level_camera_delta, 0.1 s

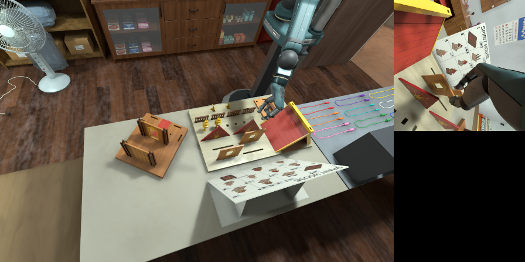R 342 602 497, -48 87 -13, 27 0 -96, 12, tips 15 28 124, 15 66 125, 6 43 74. Base. Camera 1588, 7 84 54, 100 -8 0

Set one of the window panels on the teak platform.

R495519477500500500499t500499500i500500500m500500500 B500500500
